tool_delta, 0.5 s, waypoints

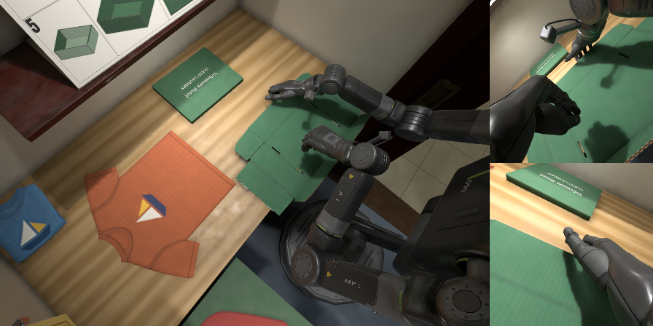R 186 850 549, -20 95 -24, -77 0 64, 0, tips 64 96 79, 23 81 105, 5 84 111, -14 78 106, -32 69 91. L 266 758 353, -10 99 12, 59 15 -79, 0, tips 15 -40 125, 21 -52 126, 4 -52 125, -13 -51 122, -28 -53 109. Base. Camera 857, 6 93 36, 100 -6 0

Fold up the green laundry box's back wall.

R500497500t500500500i500500500m500500500r500501500l500500500 L494474541494502503500t500494499i499504499m500502500r500501500l500500500
